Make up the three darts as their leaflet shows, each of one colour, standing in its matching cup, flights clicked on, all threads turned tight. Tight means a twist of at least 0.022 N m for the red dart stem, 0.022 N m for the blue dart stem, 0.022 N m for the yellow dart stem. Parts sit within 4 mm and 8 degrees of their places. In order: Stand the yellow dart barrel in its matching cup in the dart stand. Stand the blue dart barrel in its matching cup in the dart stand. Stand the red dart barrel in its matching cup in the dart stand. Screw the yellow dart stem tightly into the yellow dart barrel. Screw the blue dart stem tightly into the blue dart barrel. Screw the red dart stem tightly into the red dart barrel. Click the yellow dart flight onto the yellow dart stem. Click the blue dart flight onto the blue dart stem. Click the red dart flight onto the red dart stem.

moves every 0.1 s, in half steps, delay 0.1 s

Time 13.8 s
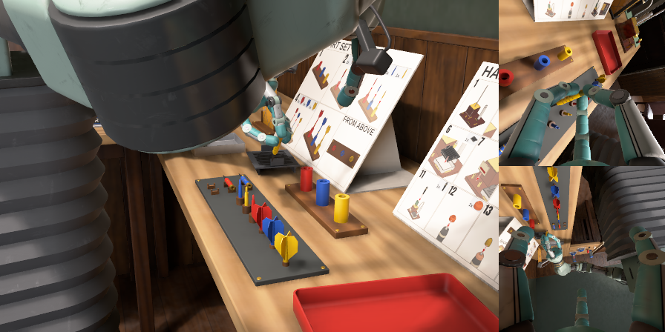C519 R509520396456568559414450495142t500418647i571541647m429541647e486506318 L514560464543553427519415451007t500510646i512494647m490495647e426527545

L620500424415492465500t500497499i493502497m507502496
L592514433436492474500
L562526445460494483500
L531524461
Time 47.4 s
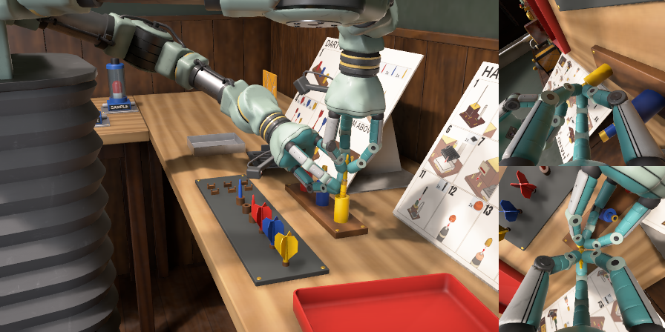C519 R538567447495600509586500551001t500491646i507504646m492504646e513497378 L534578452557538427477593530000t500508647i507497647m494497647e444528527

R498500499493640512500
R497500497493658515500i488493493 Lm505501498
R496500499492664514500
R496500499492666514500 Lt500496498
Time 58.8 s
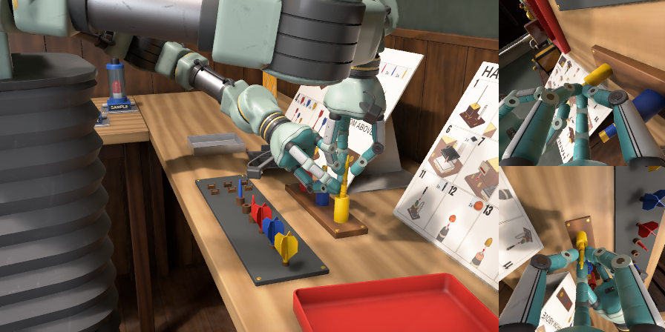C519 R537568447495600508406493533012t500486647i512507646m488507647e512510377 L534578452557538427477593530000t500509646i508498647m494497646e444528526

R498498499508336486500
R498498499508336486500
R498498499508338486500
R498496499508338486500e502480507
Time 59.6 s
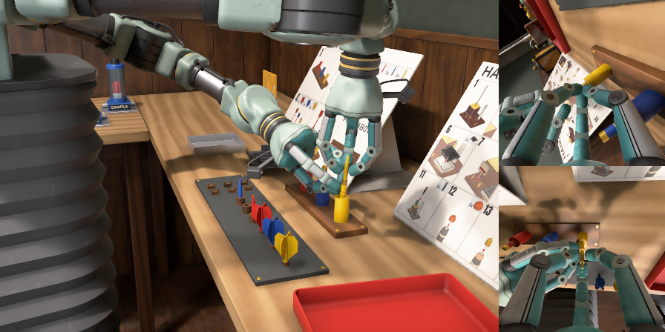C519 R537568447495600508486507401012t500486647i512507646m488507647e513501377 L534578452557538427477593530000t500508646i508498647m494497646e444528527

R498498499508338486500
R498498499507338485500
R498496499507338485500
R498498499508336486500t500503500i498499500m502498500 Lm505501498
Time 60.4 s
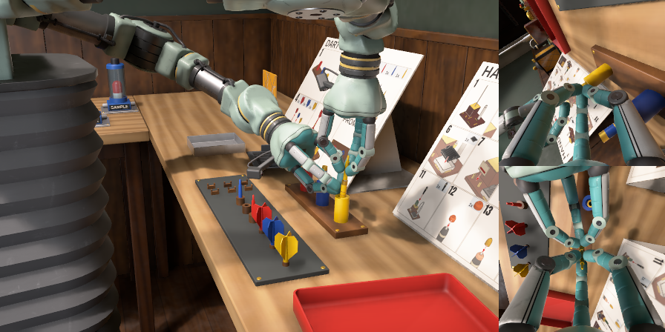C519 R538568447495600509600504505005t500490647i509505647m491505647e513494378 L534578452557538427477593530000t500508646i508498647m494497646e444528527

Rt500503498i497498498m504498498
R498498499t500507496i493495495m509495494
Rt500512494i489492492m514493491
Rt500512494i488492492m515493491
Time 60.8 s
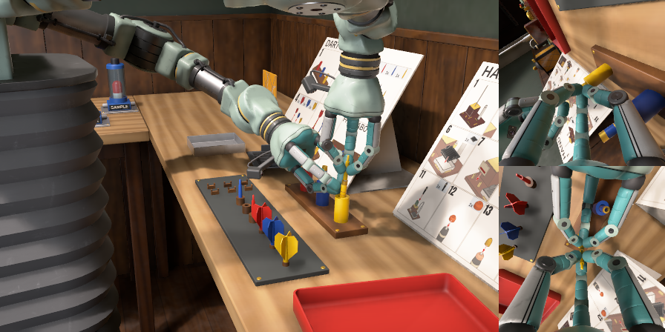C519 R538568447495600509596502527002t500491647i508505646m492504647e513493378 L534578452557538427477593530000t500508646i508498647m494497646e444528527

Rm514493491
hold
hold
R497496500
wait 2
R497496500499550504500
R497496500495598509500
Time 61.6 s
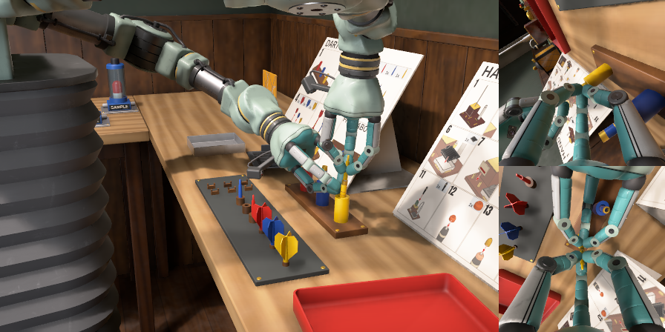C519 R537568447495600509597503523001t500492647i508505646m492504647e513493379 L534578452557538427477593530000t500508646i508498647m494497646e444528527

R497496500494640513500e499522502
R498496499493658515500
R497496497492664514500
R498496499492666514500
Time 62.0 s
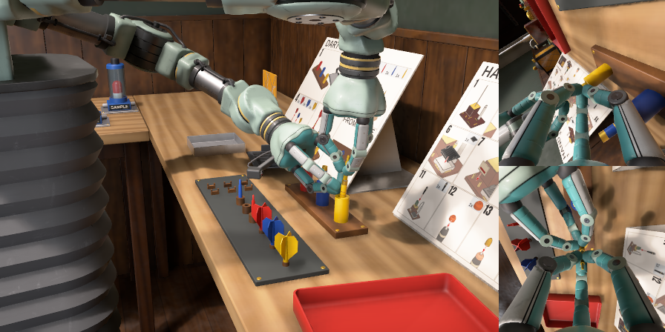C519 R537568447495599509590508458001t500492647i508505646m492504647e513496378 L534578452557538427477593530000t500508646i508498647m494497646e444528527

R498496499492666514500
R498496499492666514500
R497496497492666514500
R497496497492666514500e497530500
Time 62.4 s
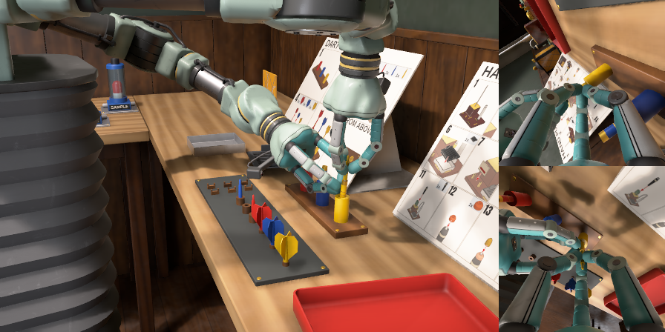C519 R537568447495600508512509401001t500492647i508505646m492504647e513499378 L534578452557538427477593530000t500508646i508498647m494497646e444528527

R497496497492666514500
R497496497492666514500
R498496499492666514500
R497496500492666514500
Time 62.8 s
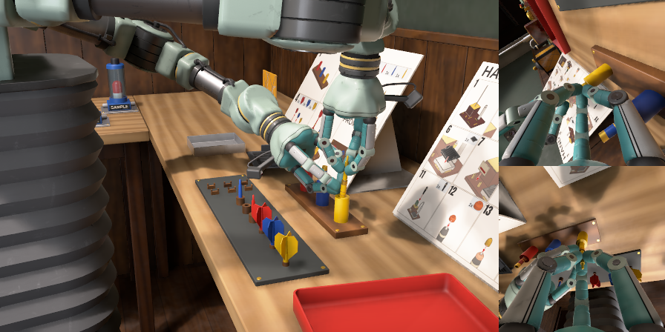C519 R538568447495600508438504421001t500492647i508505646m492504646e513503377 L534578452557538427477593530000t500508646i508498647m494497646e444528527

R497496500492666514500
R496496499492664514500
R496496499492664514500
R496496499492664514500i488491492m514494492
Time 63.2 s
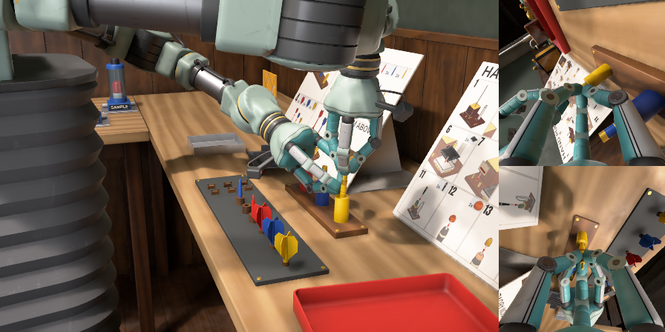C519 R537568447495600508401494510001t500492647i508505646m492504646e512508377 L534578452557538427477593530000t500508646i508498647m494497646e444528527

R497496500492666514500
R497496500493666515500e494538513
R497496500494666513500
R497496500492666514500
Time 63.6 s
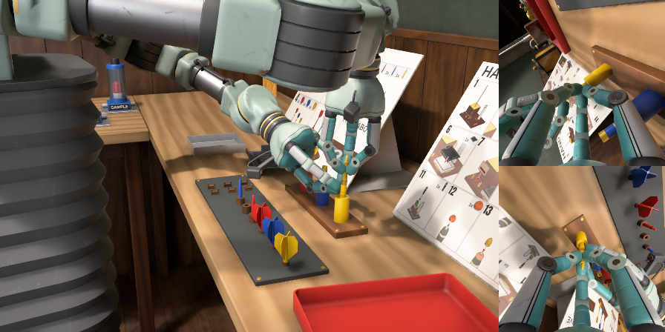C519 R538568447495599509446490583001t500492647i508504646m493504646e511513378 L534578452557538427477593530000t500508646i508498647m494497646e444528527

R497496500492666514500
R497496500492666514500
R497496500492666514500
R497496500493654512500t500508495i490494494m510495494
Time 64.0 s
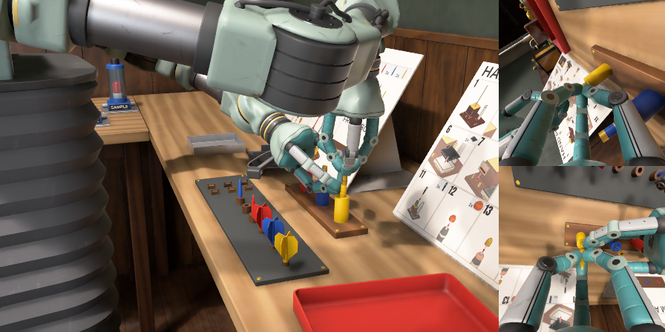C519 R538568447495600508521493597001t500492647i508504646m492504646e510517379 L534578452557538427477593530000t500508646i508498647m494497646e444528527

R497496500495600509500t500503498i497498498m504498498
R497496500499540504500t500499500i501500500m499500500
R497496500500502500500t500498500i502501500m498501500
Rt500497500i503502500m498502500
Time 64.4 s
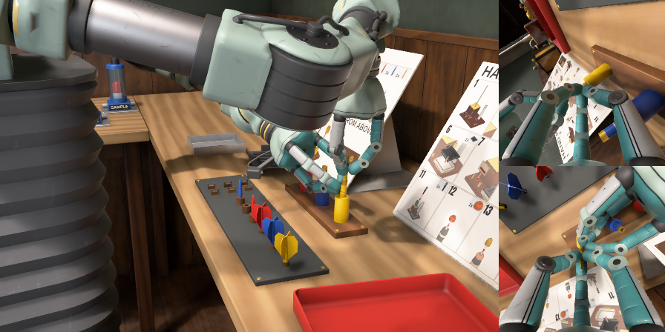C519 R537568447495599509566497575005t500490647i509505646m490505647e509521380 L534578452557538427477593530000t500508646i508498647m494497646e444528527

R498496499501494498500t500496500i504502500m497502500 Lm505502498
Rt500496499i502502500m497502499
Rt500497500m498501500
Rt500499500i501501500
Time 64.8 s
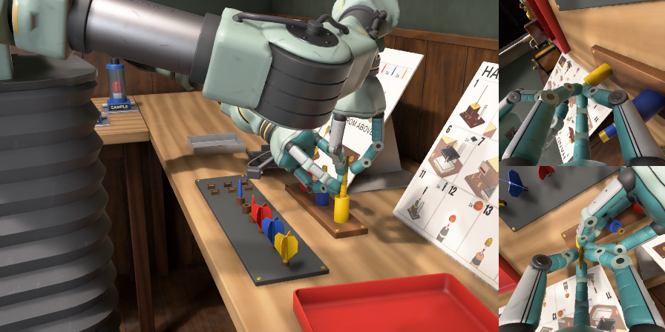C519 R537568447495599509565496576012t500486647i512507646m488507646e509520380 L534578452557538427477593530000t500508646i508498647m494497646e444528527

hold
hold
R498498499501452496500
R498498499505402491500
R498498499507362488500
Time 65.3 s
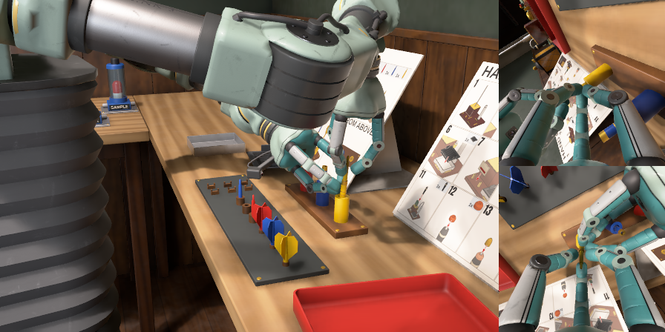C519 R537568447495600509556496583013t500485647i513507646m487507647e509520379 L534578452557538427477593530000t500509646i508498647m494497646e444528527

R497498497508346486500e507474498
R497496497508340486500
R497498497507338485500
R498496499507338485500
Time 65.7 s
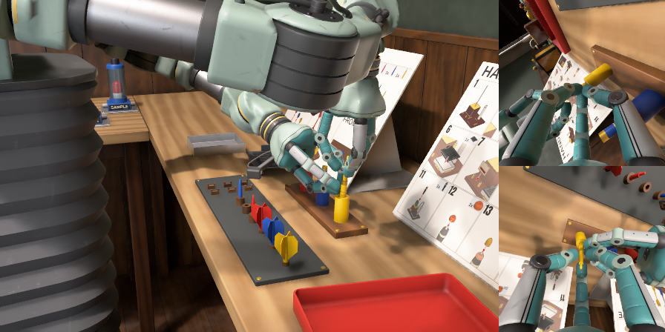C519 R537568447495599509467490594013t500485647i513508646m487507647e511514378 L534578452557538427477593530000t500509646i508498647m494497646e444528527

R498498499507338485500
R498496499508338486500
R498498499508338486500
R498496499508338486500
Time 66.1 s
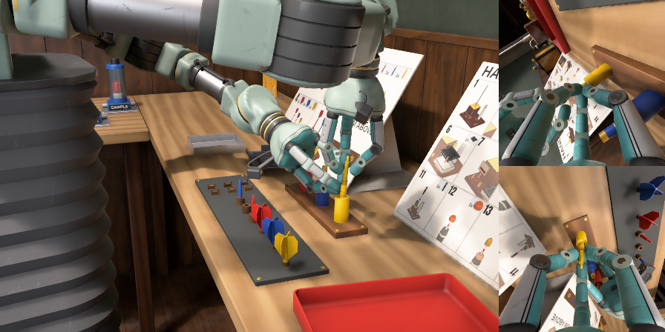C519 R537568447495600509411492545013t500485647i513508646m487507647e512510377 L534578452557538427477593530000t500509646i508498647m494497646e444528527

R498496499508338486500 Lm505501498
R498498499507338485500
R498498499507338485500
R497498497508338486500
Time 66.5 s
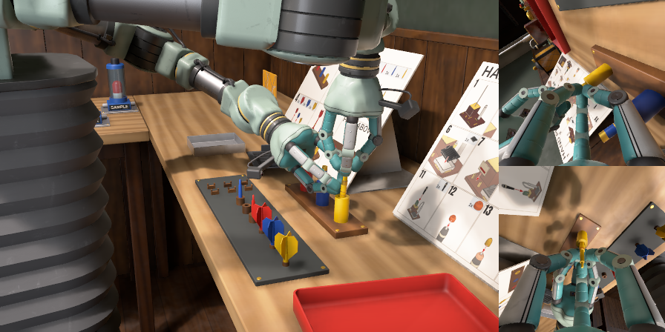C519 R537568447495600508413500450013t500485647i513508646m487507647e512504377 L534578452557538427477593530000t500509646i508498647m494497646e444528527

R497496497508338486500
R498496499508338486500
R498496499508338486500e501488508
R498498499508338486500
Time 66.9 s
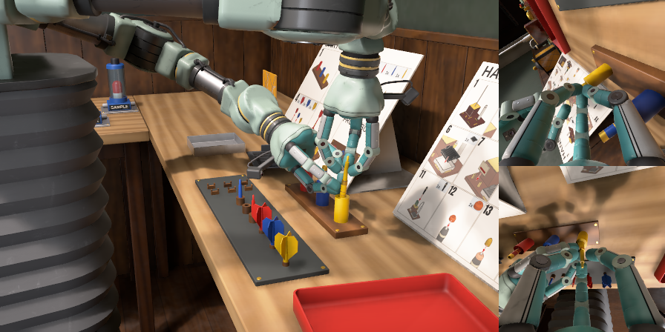C519 R537568447495600508472507404013t500485647i513508646m487507647e513501377 L534578452557538427477593530000t500509646i508498647m494497646e444528527

R498498499508338486500
R498498499508338486500
R498496499508338486500
R498496499508338486500
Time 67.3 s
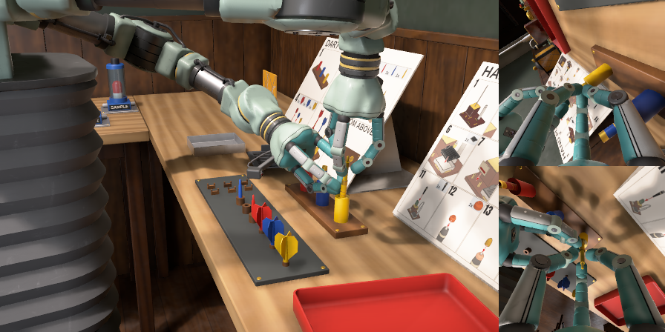C519 R537568447495599509556510418013t500485647i513508646m487507647e513499378 L534578452557538427477593530000t500509646i508498647m494497646e444528526

R498498499508338486500t500505500i497498501m504498500
R498498499508338486500m505497500
R497498500508346486500t500506500i496498500m505497500
R496498499506386489500t500506499i494497499m506497499
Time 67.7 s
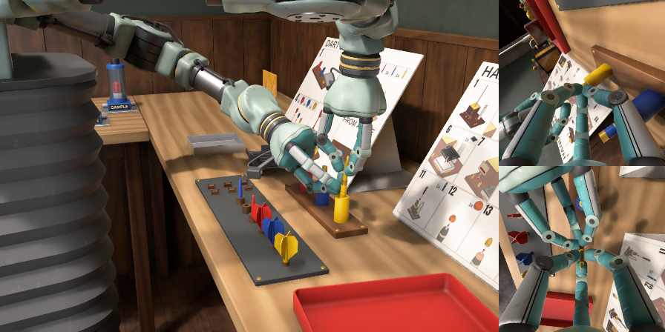C519 R537568447495599508599506490007t500490647i511506647m490505647e513495378 L534578452557538427477593530000t500509646i508498647m494497646e444528526

Rt500502499i495497499m501500499
Ri499499499m503499498
R498498499t500505497i495497496m509496495
Rt500509496i491494494m513493493
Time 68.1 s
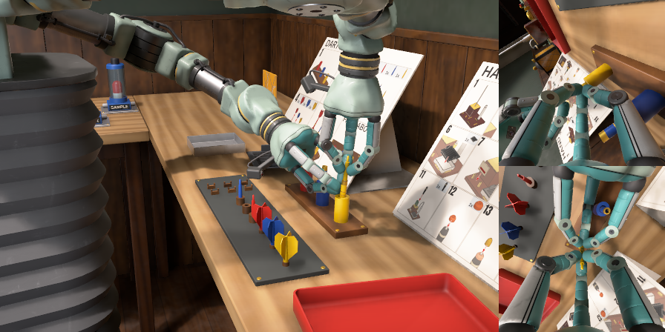C519 R537568447495600509596502529004t500491647i508505647m490505647e513494378 L534578452557538427477593530000t500508646i508498647m494497646e444528526

hold
R498496499500508500500
R498496499497548503500i491495495
R498496499495596509500
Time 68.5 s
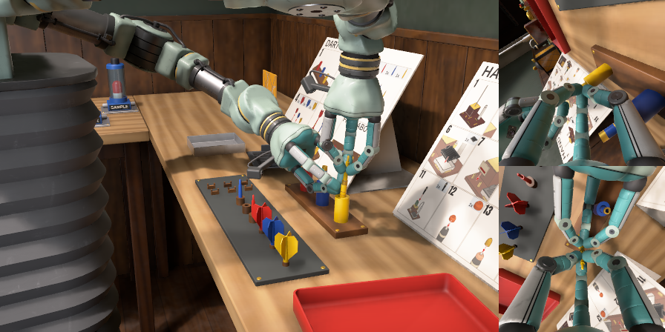C519 R537568447495600509596502527002t500492647i508504646m491504647e513494378 L534578452557538427477593530000t500508646i508498647m494497646e444528526

R497496500493636512500
R498496499492656514500t500508496i490495494m512493493
R498496499492664514500t500509495i488494493m513492492
R498498499493666512500t500510494i487494492m514491491
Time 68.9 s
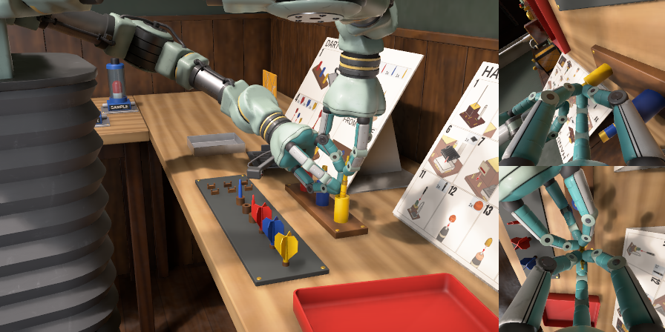C519 R537568447495600508591508460001t500492647i508504646m492505647e513495378 L534578452557538427477593530000t500508646i508498647m494497646e444528526

R497498497493666512500t500511494i486493492m515491491
R497496497492666514500
R497496497493666515500e499532502
R498498499493666515500m514490491
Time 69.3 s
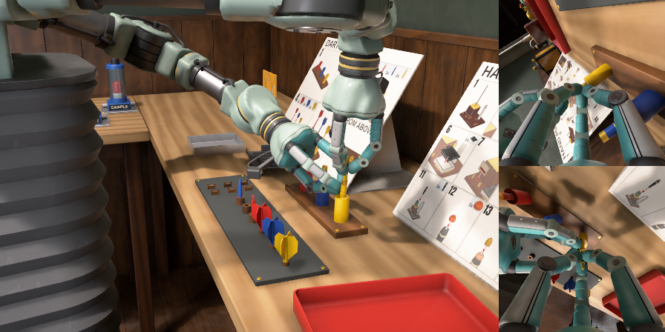C519 R537568447495600508525509404001t500493646i508504646m492505647e513498378 L534578452557538427477593530000t500508646i508498647m494497646e444528526

R498496499492666514500
R497496497492666514500i485494491
R497496497492666514500
R496498499492666514500
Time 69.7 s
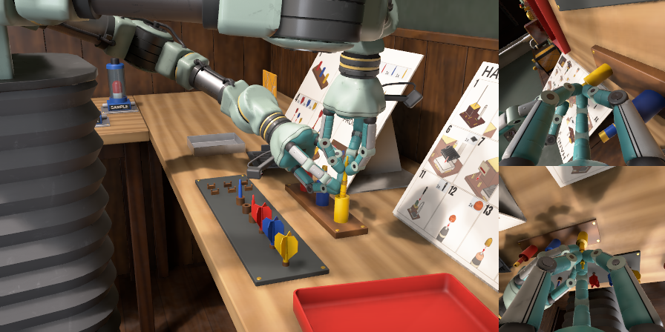C519 R538568447495600509440504420001t500493646i508504646m492504647e513502377 L534578452557538427477593530000t500508646i508498647m494497646e444528527

R497496500492664514500
R497496500493664515500
R497496500493664515500
R497498500493666515500
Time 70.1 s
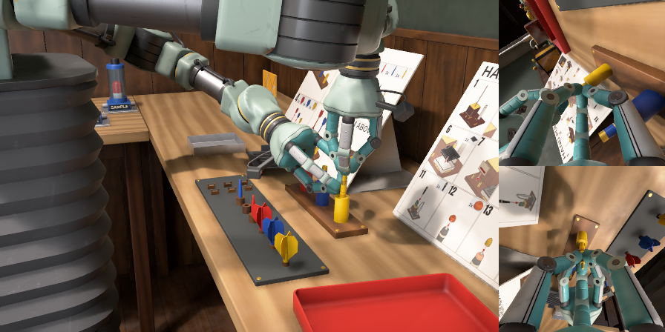C519 R538568447495600509400495496001t500492646i508504646m492504647e512506377 L534578452557538427477593530000t500508646i508498647m494497646e444528527

R497496500492666514500
R497496500492666514500
R497496500492666514500e493538512
R497496500492666514500
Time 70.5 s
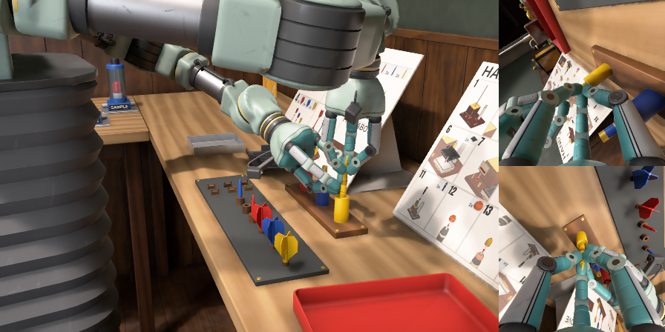C519 R538568447495600509435490576001t500492647i508504646m492504647e511511377 L534578452557538427477593530000t500508646i508498647m494497646e444528527

R497496500493666515500
R497496500493666515500
R497496500493666515500
R497496500492654514500t500508496i489496494m511493493
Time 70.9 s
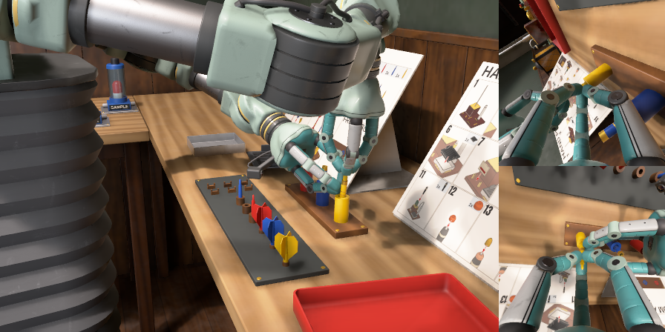C519 R538568447495599509519492598001t500492647i508504646m492504647e510517378 L534578452557538427477593530000t500508646i508498647m494497647e444528527

R497496500495600509500t500503499i496499498m504497498
R497498500497540503500t500499500i501500500m499500500
R497498500500500500500t500498500i502501500m498501500
Rt500497500i503502500m498502500
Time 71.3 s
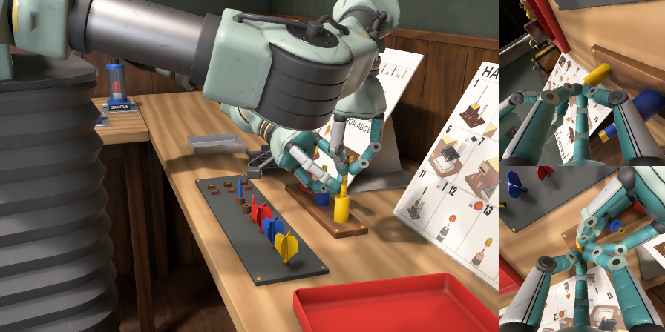C519 R537568447495599509565497576005t500490647i509505646m490505648e509520380 L534578452557538427477593530000t500508646i508498647m494497646e444528527

Rt500496500i504502500m497502500 L498498493
Rt500496499i503502500m497502499
Rm498501499
Lm504501498
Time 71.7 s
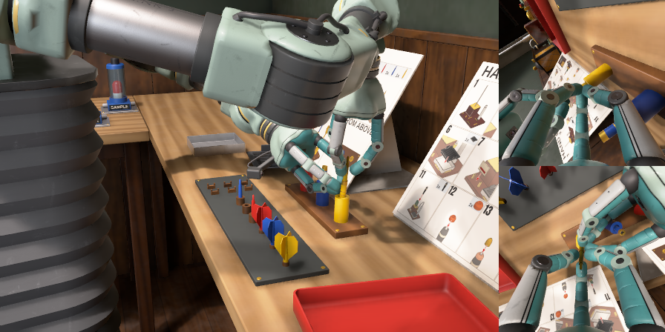C519 R537568447495599509563497578012t500486647i512506646m487507647e509520380 L534578452557538427477593530000t500508646i508498647m494497646e444528527

R498496499501492498500m500501500
R498496499502452494500
R497496497505406491500
R497498497507366488500
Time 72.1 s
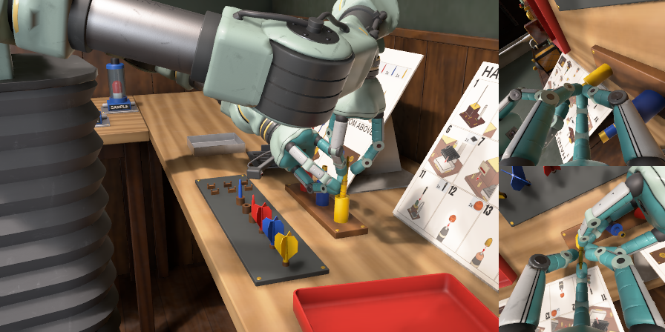C519 R537568448495600509546495588013t500486646i513507646m487508647e510519379 L534578452557538427477593530000t500508646i508498647m494497646e444528527

R497498497507348488500
R500498497508342486500
R500498497508340486500 Lm505501498
R498496499508340486500
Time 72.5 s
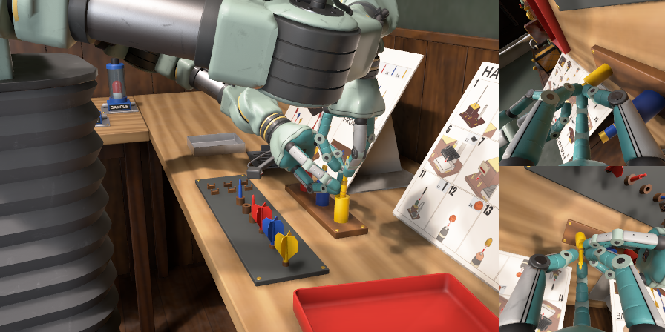C519 R537568447495599509466490593013t500486646i513507646m487508647e511513378 L534578452557538427477593530000t500508646i508498647m494497646e444528527

R498496499507338485500
R498496499507338485500e505474507
R498498499507338485500
R498498499508338486500
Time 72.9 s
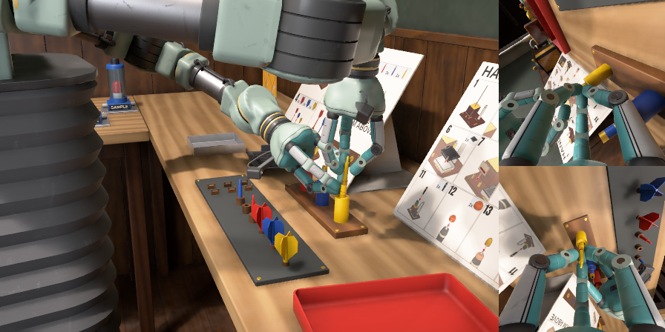C519 R537568447495600508406493533013t500486646i513507646m487508647e512509377 L534578452557538427477593530000t500508646i508498647m494497646e444528527

R498498499508338486500
R498496499508340486500
R498496499508340486500
R497496497508340486500
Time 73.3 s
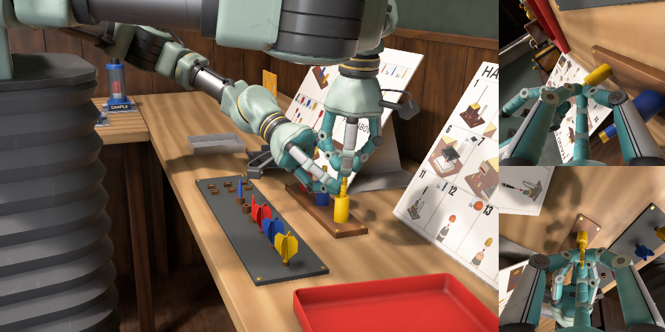C519 R537568447495600509409499459013t500486646i513507646m487508647e512505377 L534578452557538427477593530000t500508646i508498647m494497646e444528527

R497498497508338486500
R497498497508338486500 L499498492
R498498499508338486500
R498496499508338486500 L500498490
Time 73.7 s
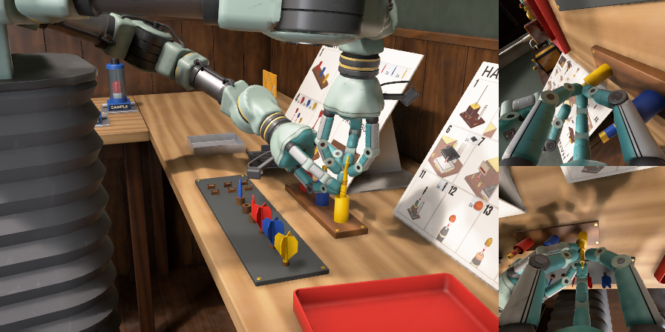C519 R537568447495599509473507404013t500486646i513507646m487508647e513501377 L534578452557538427477593530000t500508646i508498647m494497646e444528526

R498496499508338486500 L502498488
R498498499508338486500
R498498499508338486500 Lm505501498
R498498499508338486500
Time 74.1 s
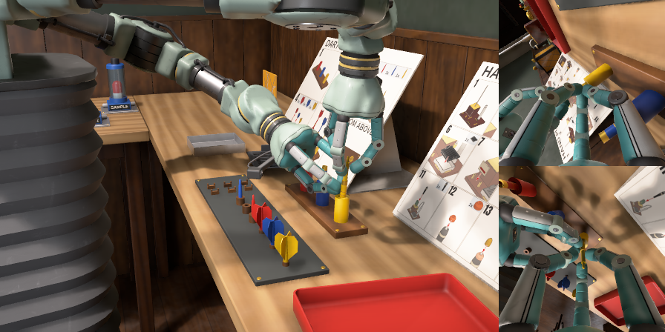C519 R537568447495600508556510418013t500486646i513507646m487508647e513497378 L534578452557538427477593530000t500509646i508498647m494497646e444528526

R500498497508338486500t500503500i497499500m504498500
R500498497508338486500t500504500i496498500m504497500
R500498497508346486500m505497500
R498496499506388489500t500504500i496498500m505497499
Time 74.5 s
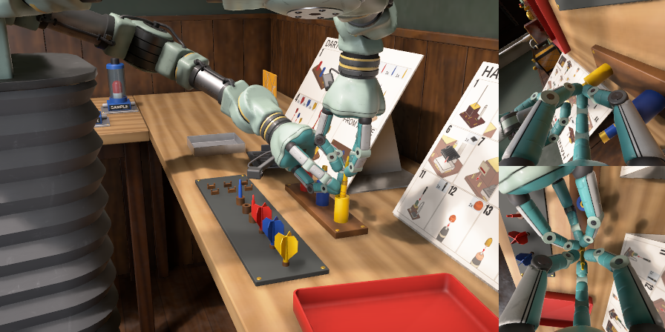C519 R537568447495600508599506491007t500488646i510506646m490506647e513494379 L534578452557538427477593530000t500509646i508498647m494497646e444528526

R498498499505434494500t500504500i496498500m501500499
Rt500504500i496498500
Rt500501499i497498498m505498497
R498498499500498500500t500504497i493495495m511495495
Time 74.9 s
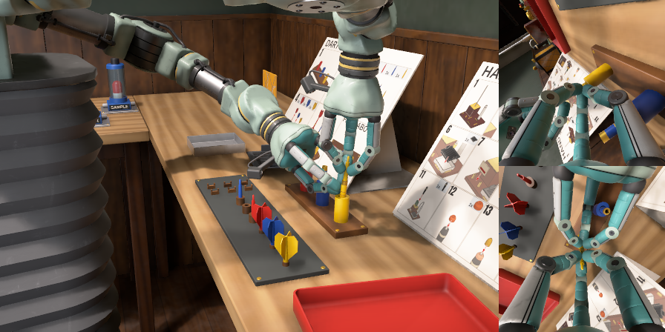C519 R537568447495599509595502530003t500491647i508505647m489505647e513493379 L534578452557538427477593530000t500509646i508498647m494497646e444528526

Rt500506496i491494493m514493493
R498498499499508502500
R497496497497550503500i491495495m512495494
R497496497495598509500i491496495e500520503 Le507504488
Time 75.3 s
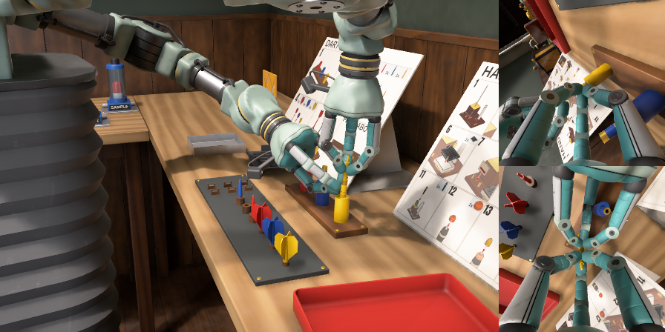C519 R537568447495600508596503528002t500492646i507504646m491504647e513493379 L534578452557538427477593530000t500509646i508498647m494497646e444528526

R497496497494638511500
R498498499494656513500t500507497i490494494m513493493 Lt500497498
R498496499492662514500t500508496i488493493m514492492
R498498499493664515500i487493492m515492491
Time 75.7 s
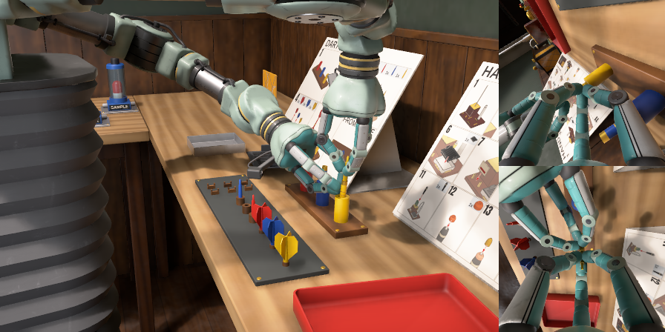C519 R537568447495600509586509450001t500492646i507504646m491504647e513496378 L534578452557537427477593530000t500509646i508499647m494497646e444528526

R497498497492666514500t500508495
R497498497492666514500i486493491 Li493502497m504500499
R497496497492666514500
R497496497493666515500
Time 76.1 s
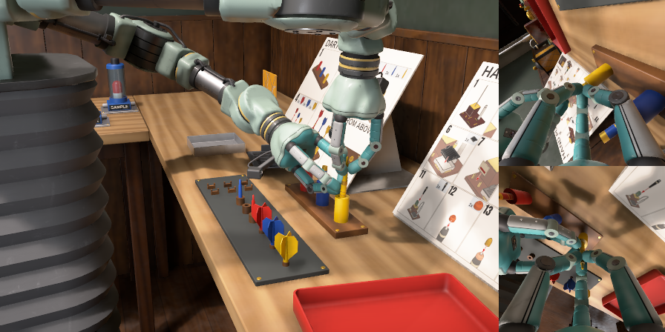C519 R537568447495600508525509404001t500492645i508504646m492504647e513498378 L534578451557537427477593530000t500509646i508499647m494497646e444528526

R497496497493666515500
R498496499493666515500
R498496499492666514500
R497496500492666514500
